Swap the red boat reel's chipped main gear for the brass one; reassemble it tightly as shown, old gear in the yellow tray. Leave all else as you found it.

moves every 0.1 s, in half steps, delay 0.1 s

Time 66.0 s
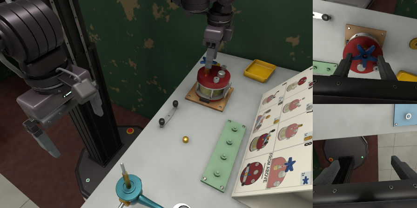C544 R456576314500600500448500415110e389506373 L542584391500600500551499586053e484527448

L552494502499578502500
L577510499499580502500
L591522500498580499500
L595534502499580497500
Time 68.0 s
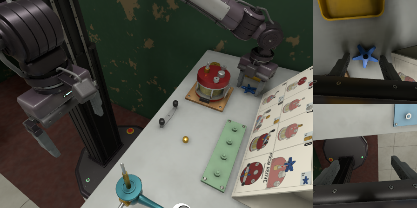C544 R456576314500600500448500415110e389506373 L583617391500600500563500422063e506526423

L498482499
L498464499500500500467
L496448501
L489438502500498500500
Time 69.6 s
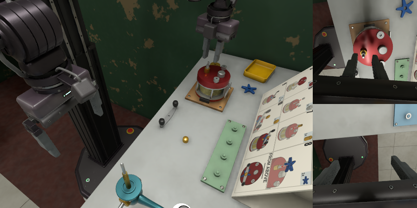C544 R456576315500600500448500415110e389506373 L541583391500600500573500431030e472526448

L498540499500496500500
L498536499500496500500
L498526499
L499516502
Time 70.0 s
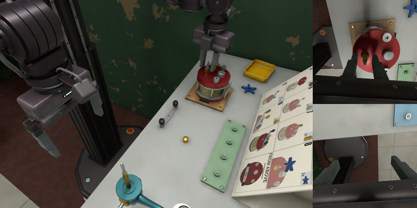C544 R456576314500600500448500415110e389506373 L540591391500600500575500434030e470526446

L499508502
hold
hold
L499500502500500500470
hold
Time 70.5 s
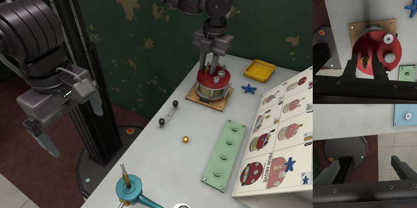C544 R456576314500600500448500415110e389506373 L541593391500600500575500434030e470526445

hold
L498498499
hold
hold
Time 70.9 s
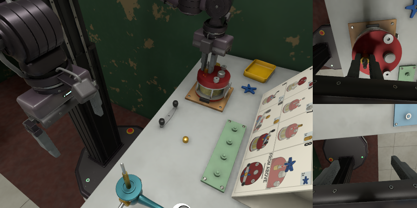C544 R456576314500600500448500415110e389506373 L540593391500600500575500434017e470526445

hold
hold
L499484502500508500500
L499470502500518500500
L497462501500524500500
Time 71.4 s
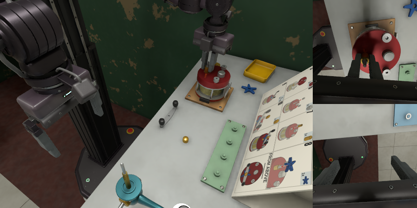C544 R456576314500600500448500415110e389506373 L541591391500600500572500431016e470526446

L497458501500528500500
L497454501500530500500e495498502
L497458497500530500500e494500498
L493474472500530500500e511504493
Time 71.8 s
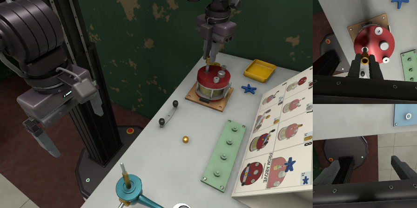C544 R456576314500600500448500415110e389506373 L540580391501600500553500415016e470525448

L490494445500530500500e530508487
L484516424500532500500e541510480
L482534413499532502500e542512470
L481542410497530501500
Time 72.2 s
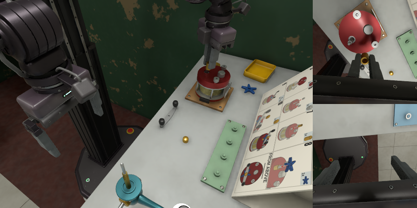C544 R456576314500600500448500415110e389506373 L537584375500600501530501405016e479527444

L480546412498530499500
L479548414498530499500
L481550415498530499500
L481552415498530499500
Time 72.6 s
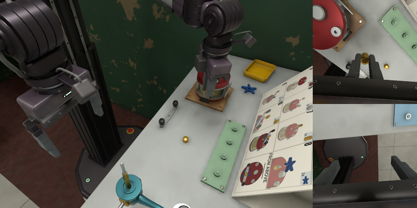C544 R456576314500600500448500415110e389506373 L534593358500600500511500401016e485529436

L483554417498530499500
L483556422498532499500
L485554429498532499500
L487544447497530501500
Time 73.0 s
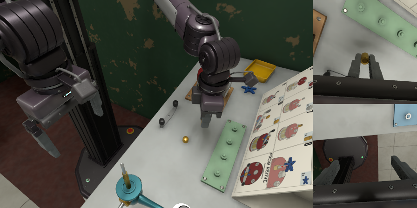C544 R456576314500600500448500415110e389506373 L530606340501600501486501401016e494528422

L490534467497528501500
L494526487500524500500
L499520497500520500500
L499512502
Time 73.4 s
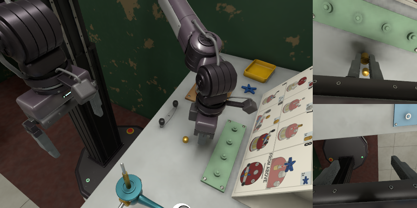C544 R456576314500600500448500415110e389506373 L529614334500600501466501406016e498525412

L499508502498504499514
hold
L499500502500500500500
hold
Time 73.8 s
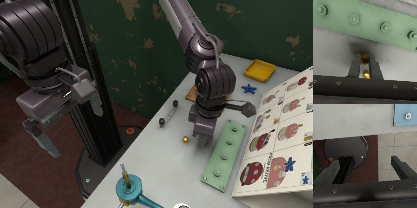C544 R456576314500600500448500415110e389506373 L529615334501600500463500407016e499525411

hold
hold
hold
hold
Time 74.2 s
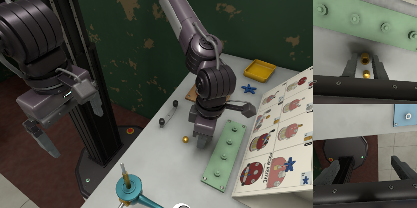C544 R456576314500600500448500415110e389506373 L529615334500600500463500407030e499525411

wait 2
L499486502500528500500
L499474502500560500500
L499464502500584500500
L501460504500600500496e532496511
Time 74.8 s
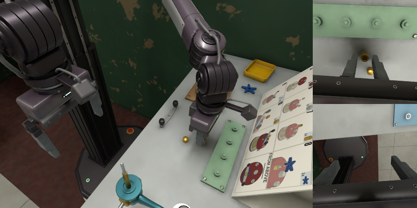C544 R456576314500600500448500415110e389506373 L529612334500600500436500423030e501525413

L508458520500608500500e534496518
L512458538501610503500e527500526
L519456555501610503500e524502534
L525456568500610500500
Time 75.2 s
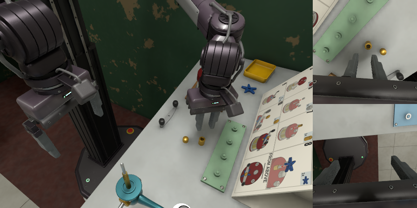C544 R456576314500600500448500415110e389506373 L531602339500600500400500496026e507525418

L528460576500610500500
L528464576502608501500e512498532
L523470566502592501500e488504521
L517476555502576501500e473508512
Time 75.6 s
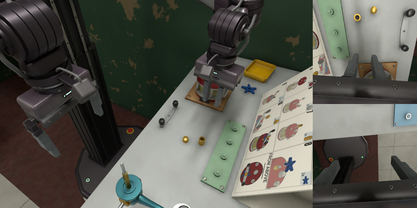C544 R456576314500600500448500415110e389506373 L538593356500600499435501576026e510525429

L517478548502570501500e447514500
L519480549500572500500e421516489
L516484557502578501500e418514486
L517486559503582499500e434508487
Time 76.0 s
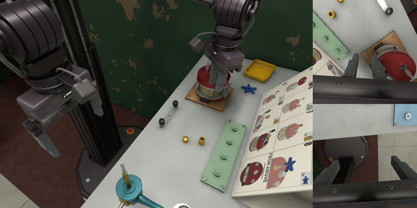C544 R456576314500600500448500415110e389506373 L542589366500600499479501598026e500528429

L517494555501594498500e463504502
L516506546500600500500e489502519
L508518524502590501500e519498543
L502524507501568498500e536496553
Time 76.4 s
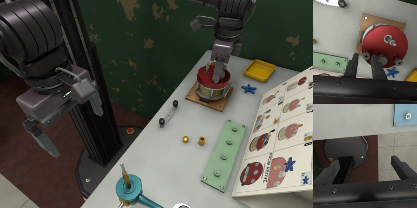C544 R456576314500600500448500415110e389506373 L545590376500600500555500584026e492529432

L499524502500536500500e530498542
L497516501500510500474e515498524
L498506499
hold
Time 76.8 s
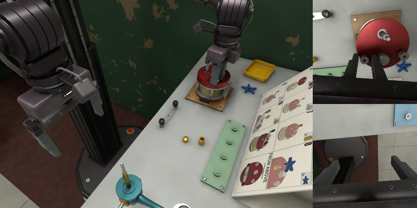C544 R456576314500600500448500415110e389506373 L545594377500600500568500574026e497528438

hold
hold
hold
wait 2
L497498501500450500500e471504498
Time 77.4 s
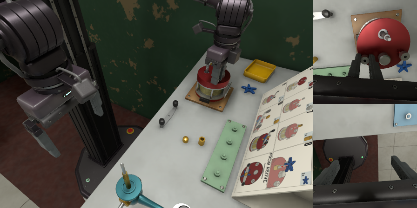C544 R456576314500600500448500415110e389506373 L545594377500600500568500574016e497528438

L497498501498402499500
L497498501500386500500
L497498501500384500500
L497498501500384500500
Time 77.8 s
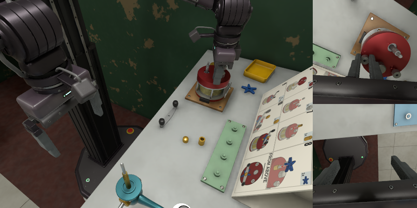C544 R456576314500600500448500415110e389506373 L545594377500600500493500600016e488529439

L497498501500384500500
L497498501500384500500
L497498501498384499500
L497498501498384499500
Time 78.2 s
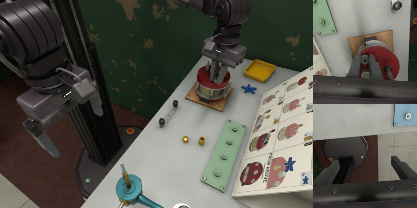C544 R456576314500600500448500415110e389506372 L545594377500600500425500566016e484528439

L497498501498386499500
L497498501500386500500
L498498499500386500500
L500498500500386500500
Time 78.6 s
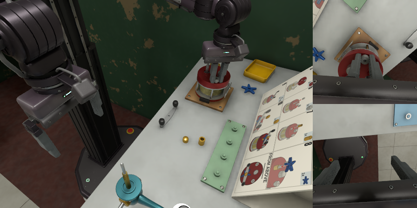C544 R456576314500600500448500415110e389506373 L545594377500600500402500482016e481528440

L500498500498386499500
L500498500498386499500
L500498500500386500500
L499498502500388500500
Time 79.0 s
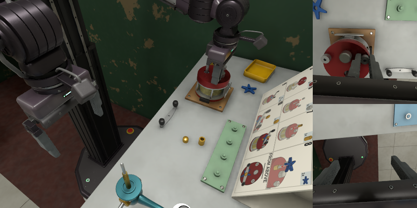C544 R456576314500600500448500415110e389506372 L545594377500600500461500408016e481528438

L499498502498386499500
L499498502498384499500
L499498502500386500500
L499498502500386500500
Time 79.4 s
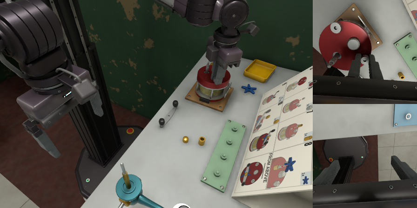C544 R456576314500600500448500415110e389506373 L545594377500600500538500407016e481528435

L499498502500386500500
L499498502500386500500e505500457
L497498501498386499500e501498462
L497498501498386499500e499500485
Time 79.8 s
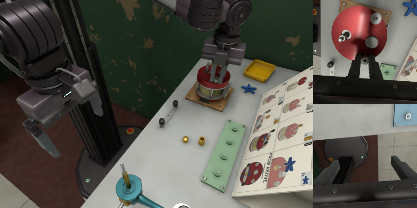C544 R456576314500600500448500415110e389506373 L545593377500600500596500471016e483528428

L497498501500388500500e501500498
L499498502500386500500e501498498
L499498502500386500500e502500501
L499498502500386500500e503502503
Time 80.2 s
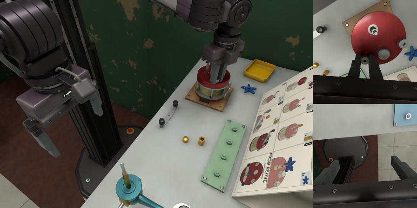C544 R456576314500600500448500415110e389506373 L545593377500600500583500555016e482528426

L499498502500394500510e503500499
L499498502500434500500
hold
hold
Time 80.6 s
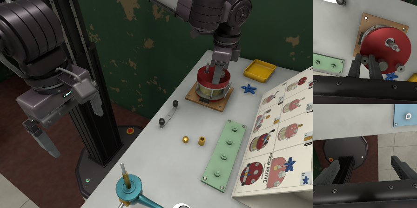C544 R456576314500600500448500415110e389506373 L545593377500600500535500594016e482528425

L499498502500500500500
hold
hold
hold
L498498499500550500500
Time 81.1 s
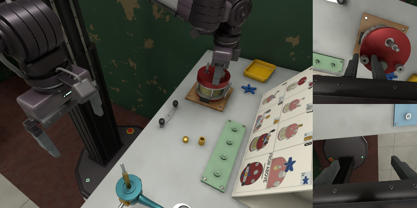C544 R456576314500600500448500415110e389506373 L545593377500600500535500594026e483528425

L498498499500600500500
L499500504500614500500
L499500504498614499500
L499498502498614499500
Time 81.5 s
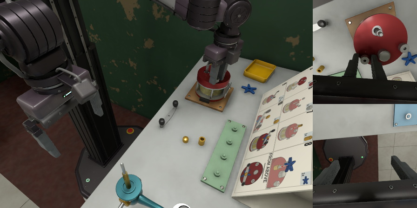C544 R456576314500600500448500415110e389506373 L545593377500600501588500548026e483529431

L497498501500614500500
L498498499500612500500
L500500500500614500500
L499500502498614499500
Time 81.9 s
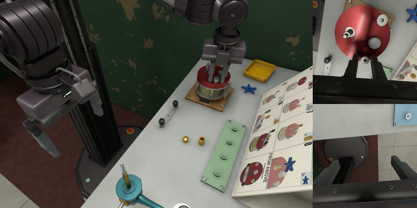C544 R456576314500600500448500415110e389506373 L545593377500600501593500462026e482529437

L497498501497614501500
L497498501499614502500
L498498499500614500500
L500500500500614500500
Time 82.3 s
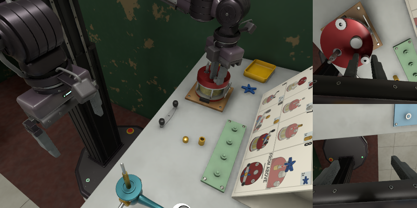C544 R456576314500600500448500415110e389506373 L545593377500600500529500404026e480528439

L499500502500612500500
L497498501500614500500
L499498502500614500500
L499498502500614500500
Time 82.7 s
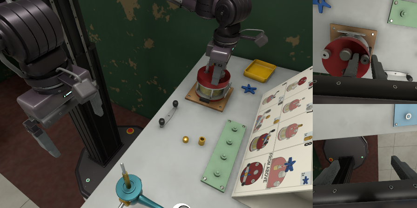C544 R456576314500600500448500415110e389506373 L545593377500600500435500424026e482528440

L498498499500614500500e522502493
L498500499500612500500
L499500502499614502500
L499498502499614502500
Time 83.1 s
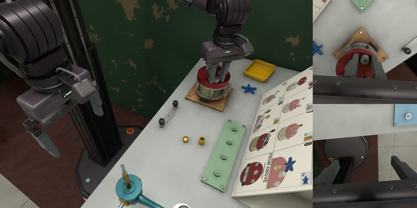C544 R456576314500600500448500415110e389506373 L545593377500600500400500502026e487529438

L498498499500614500500
L498500499500614500500
L497500501500614500500e529498497
L497498501500614500500e507500498
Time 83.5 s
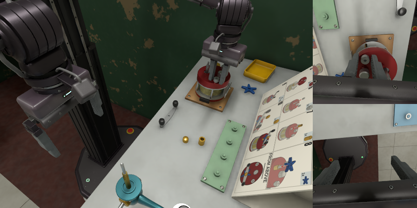C544 R456576314500600500448500415110e389506373 L545593377500600500431500572026e493529438

L497498501500614500500e499500497
L497500501500614500500e501500498
L499498502500614500500e500500500
L499498502500614500500e500500500
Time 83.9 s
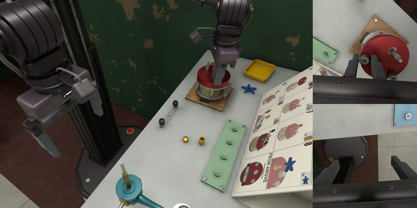C544 R456576314500600500448500415110e389506373 L545593377500600500512500599026e494528438

L498500499500606500474e502500501
L498500499500566500500
hold
hold
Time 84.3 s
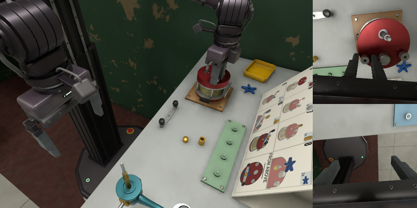C544 R456576314500600500448500415110e389506373 L545593377500600500568500574023e494528437

hold
hold
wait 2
L497498501500452500500
L497498501500402500500
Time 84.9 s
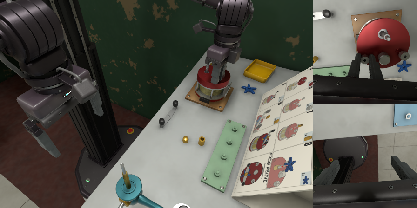C544 R456576314500600500448500415110e389506373 L545593377500600500556500583017e493528437

L497498501500386500500
L497498501500384500500
L497498501500384500500
L497498501500384500500
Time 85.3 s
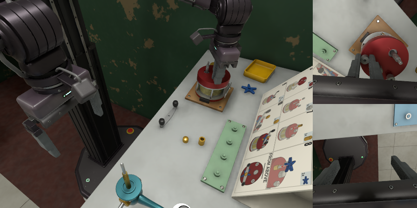C544 R456576314500600500448500415110e389506373 L545593377500600500482500598017e487529438

L497498501500384500500
L497498501500384500500
L498498499500384500500
L498498499500384500500
